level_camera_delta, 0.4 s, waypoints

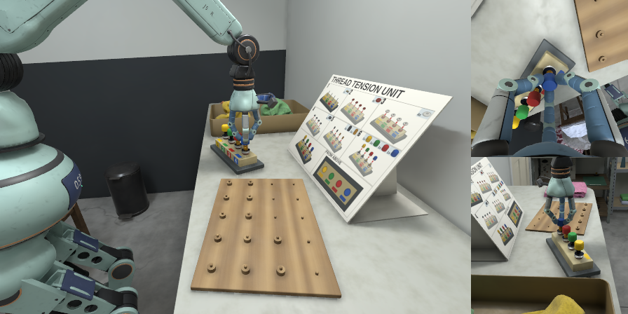R 18 254 684, -1 100 1, -86 0 -51, 21, tips 0 -19 146, 16 9 146, -16 9 146. Camera 1118, -2 43 90, 100 5 0

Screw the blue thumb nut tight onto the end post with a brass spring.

R500501500500497500507t500496500i503502500m496503500
